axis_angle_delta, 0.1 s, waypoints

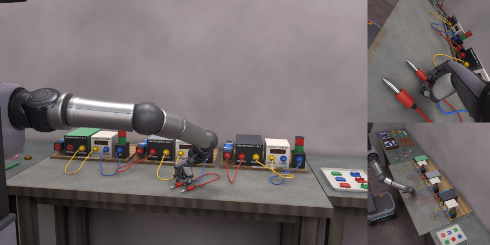R 360 -502 -1, 0 0 -100, 55 83 0, 0, tips 14 30 91, 16 45 92, 5 36 62, -9 34 56. Base. Camera -897 -689 469, 97 14 -19, 15 -99 1

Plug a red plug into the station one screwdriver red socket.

position: -0.1 0.0 0.1; rotation: 0.86 0.51 0.08 0.6; thumb: 0.2 1.3 -0.8; index: 0.3 -1.3 -0.9; middle: 0.0 0.0 -0.3; ring: 0.0 0.0 -0.3
base: 0.0 0.1 0.0
